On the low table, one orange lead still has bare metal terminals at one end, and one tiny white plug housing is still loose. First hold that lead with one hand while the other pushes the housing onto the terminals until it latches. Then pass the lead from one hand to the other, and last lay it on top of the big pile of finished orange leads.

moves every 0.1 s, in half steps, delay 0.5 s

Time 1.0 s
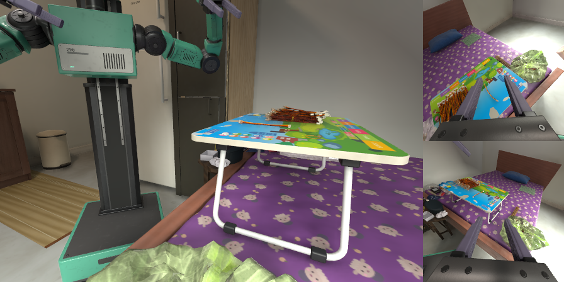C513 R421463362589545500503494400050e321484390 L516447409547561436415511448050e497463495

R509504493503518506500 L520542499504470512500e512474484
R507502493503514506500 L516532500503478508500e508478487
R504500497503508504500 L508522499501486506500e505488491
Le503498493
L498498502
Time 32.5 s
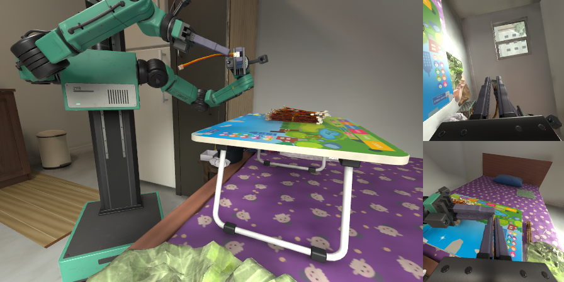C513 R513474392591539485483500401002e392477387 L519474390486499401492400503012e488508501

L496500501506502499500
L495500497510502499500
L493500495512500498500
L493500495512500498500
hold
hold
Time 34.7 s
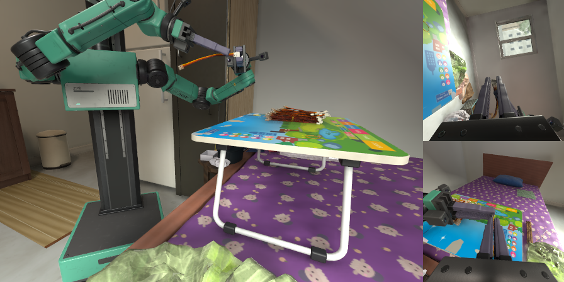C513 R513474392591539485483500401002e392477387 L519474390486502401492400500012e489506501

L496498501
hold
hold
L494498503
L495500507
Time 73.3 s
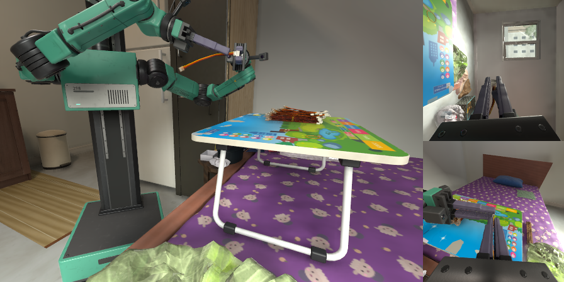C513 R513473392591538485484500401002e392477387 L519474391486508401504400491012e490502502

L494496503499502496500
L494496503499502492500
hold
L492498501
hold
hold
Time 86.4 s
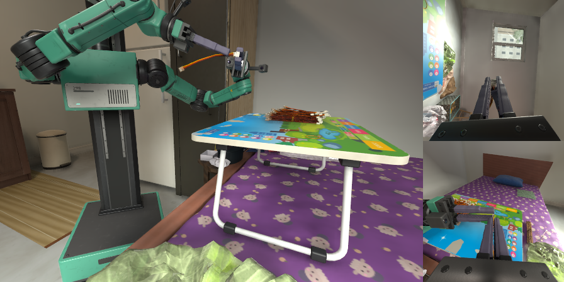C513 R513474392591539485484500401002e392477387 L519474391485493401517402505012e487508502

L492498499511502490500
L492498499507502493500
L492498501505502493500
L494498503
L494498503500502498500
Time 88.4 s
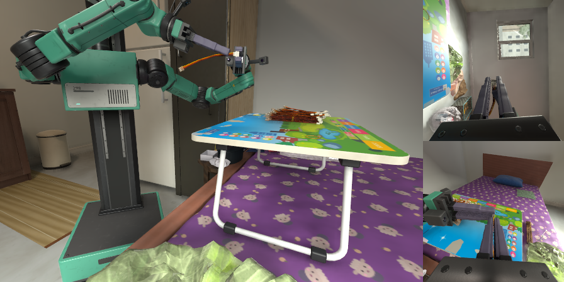C513 R513474392591538485484500401002e392477387 L519474391485501401504400498012e489505502

hold
hold
L490498501493504497500
L490498501487504496500
L490498501486504498500
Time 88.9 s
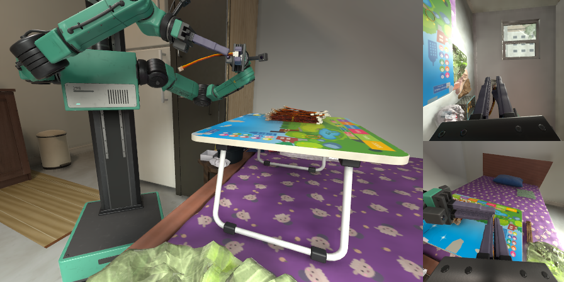C513 R512474392591539485484500401002e392477386 L518474391486508401503400491012e490502503

L490498501486502498500
hold
L490498501498504498500
hold
hold
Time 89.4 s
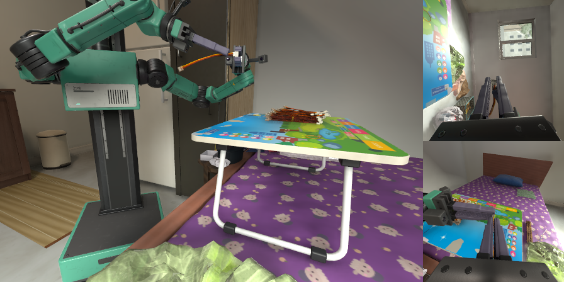C513 R512474392591539485484500401002e392477386 L518474391485502401502400497012e489504502

L488498502504502497490
L486498502509502495500
L484498502511504492500
L484498502509506493500
L484498500
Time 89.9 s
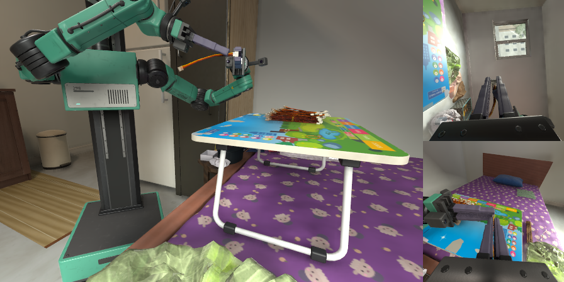C513 R512474392591539485484500401002e392477386 L518474391485497401501400502012e488507502

L484498502
L484498502
hold
hold
L484498502500500500500
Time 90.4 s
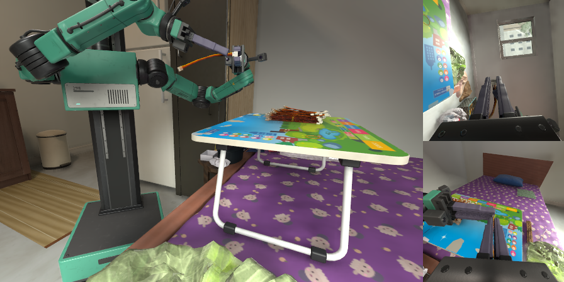C513 R512474392591539485484500401002e392477386 L518474391486505401497400496012e489504502

L484498502500494498500
L484498502502494498500
L484498502502496500500
L484498502500500500500
hold
hold
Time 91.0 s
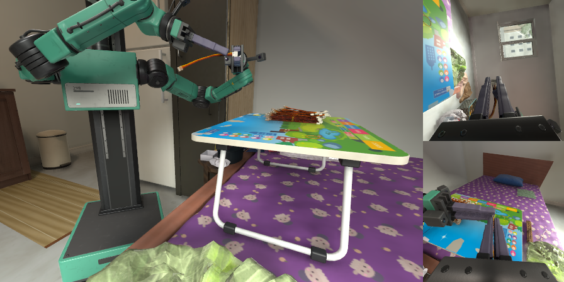C513 R512474392591539485484500401002e392477386 L518474391490505401497400496012e488504504

L484498500500516500500
L484498500500524500500
L486498500500528500500
L484498500500526502500
L484498502500516500500
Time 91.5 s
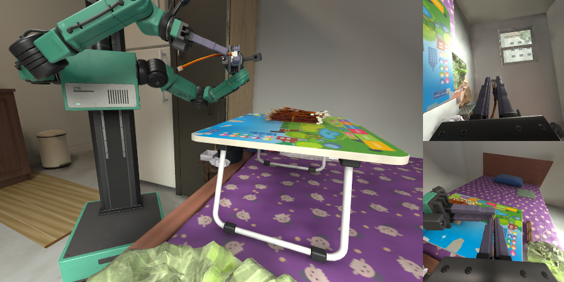C513 R512474392591539485484500401002e392477386 L518474391495505400496400495012e487504505

L484496502
L484496502502506500500
hold
hold
L484500502500502498500
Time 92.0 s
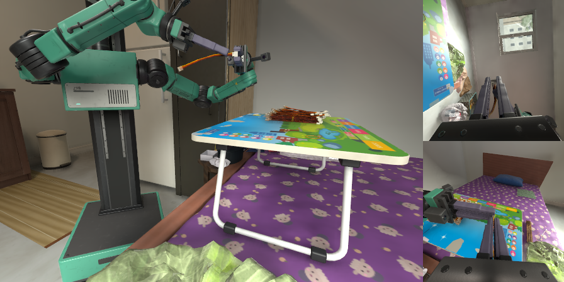C513 R512474392591539485484500401002e392477386 L518474391478504403497400496012e490503501

L480498503500496498500
L478498503500496498500
L476498503500500498500
L476498501
L476498501502506500500
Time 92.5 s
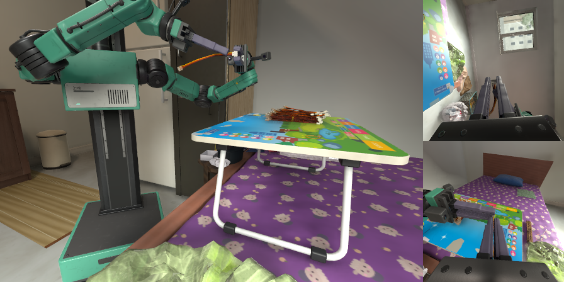C513 R512474392591539485484500401002e392477386 L517474391478505403497400496012e491503500

hold
hold
hold
L488498500
L494500501
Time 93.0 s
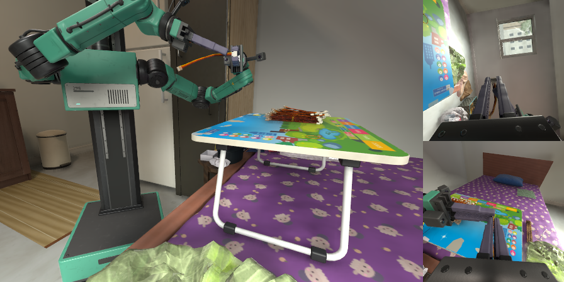C513 R512474392591539485484500401002e392477386 L516474391485505401496400496013e488504503

L498500500
L500498500
L498498500
L496498501500500500500
Le501494504
hold
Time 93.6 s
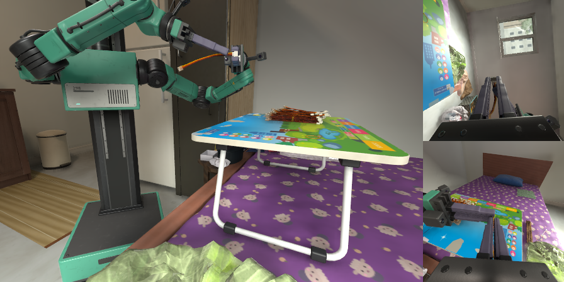C513 R512474392591539485484500401002e392477386 L516474391483505402496400496012e489504502

hold
L494496501498502500500
L494496501496502501500
L494498501496502501500
L494498499496502501500
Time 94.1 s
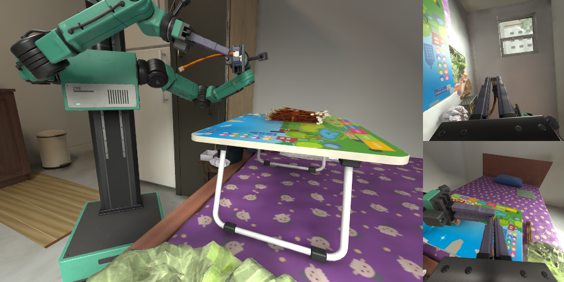C513 R513474392591539485483500401002e392477387 L517474391483505402496400496012e489503502

L494500501496500501500
L494500503494500501500
L494498503494502499500
L494498503496502499500
hold
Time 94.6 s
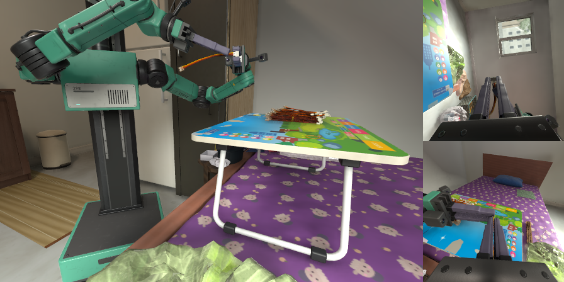C513 R513474392591538484483500401002e392477387 L517474391482502402496400498012e489504502

L494498501
hold
hold
L494496501498502500500
L494496501496502501500
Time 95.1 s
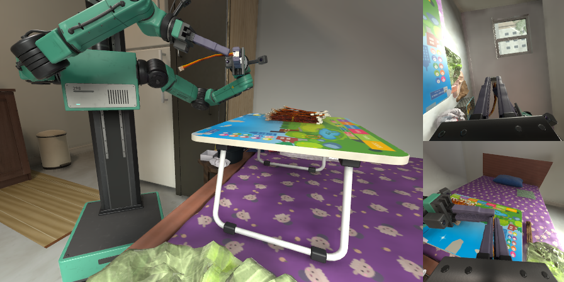C513 R513474392591539485484500401002e392477387 L517474391483498402496400502012e488506502

L494496499494502501500
L494498499494500501500
L494500501496500501500
L494500503496502501500
L494498503494502501500
L494498503
hold
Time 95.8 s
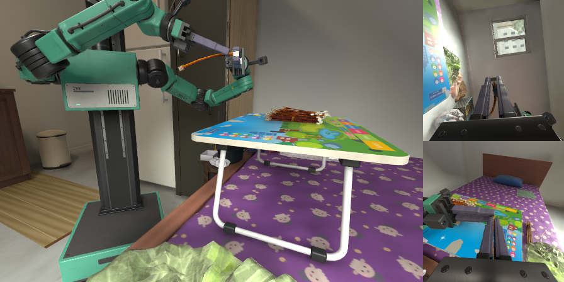C513 R513474392591538484483499401002e392477387 L517474391482496402497400505012e488507501

L494496501
L494496501498502500500
hold
L494498501
hold
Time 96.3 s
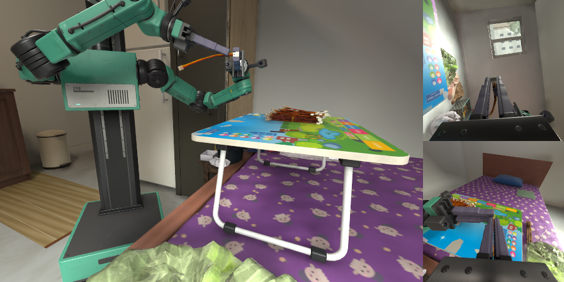C513 R513474392591539485484499401002e392477387 L517474391483492402498400509012e486510501

hold
L494496501506502497500
L494496501510502497500
L494498499512500498500
L494500499512500498500
L494500501512502498500
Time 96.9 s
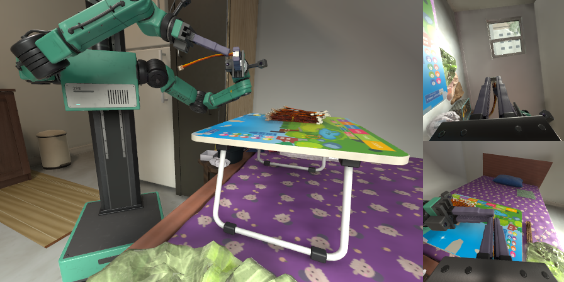C513 R513474392591539485484499401002e392477387 L517474391483491402498400509012e486510501

L494500503514502498500
L494498503514502498500
L494498503512502498500
L494498501
hold
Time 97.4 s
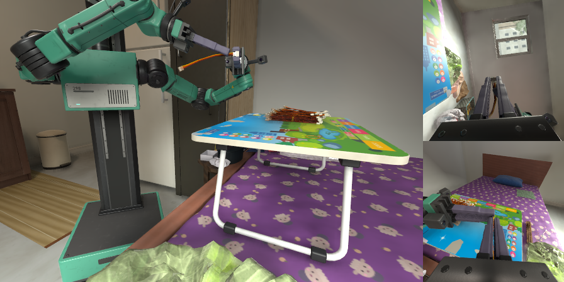C513 R513474392591538485483500401002e392477387 L517474391483500401496400501012e488506502

L494498501502502500500
hold
hold
L494496501502502500500
L494496501504502499500
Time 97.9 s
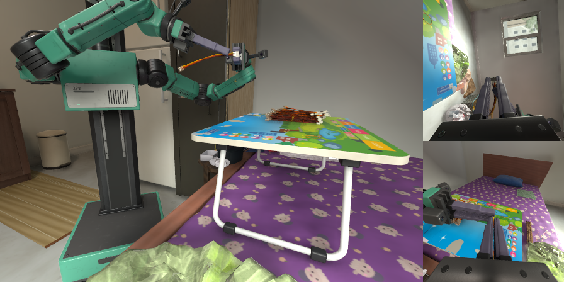C513 R513474392591539485484500401002e392477387 L517474391483510402495401491012e490501502

L494498499506500499500
L494500499506500499500
L494500501506502499500
L494500503506502499500
L494500503506502499500
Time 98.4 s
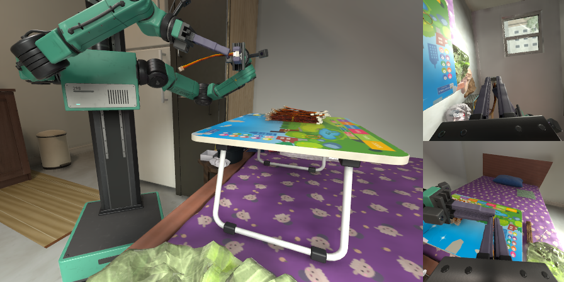C513 R513473392591538485483500401002e392477387 L517474391482511402495401489012e491500502

L494498503506502499500
hold
L494498501
hold
hold
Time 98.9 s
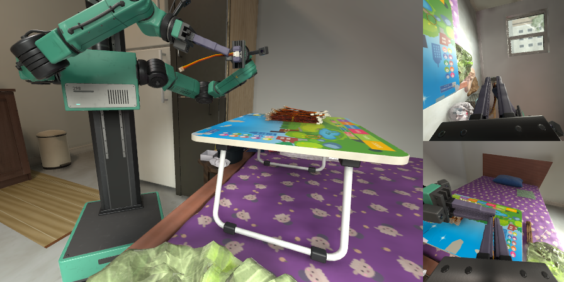C513 R513474392591539485484500401002e392477387 L517474391483516403494401484012e492498502

L500498500
L508498499
L514498498
L518498497
L520498499
R496498501498500500500 L518498499
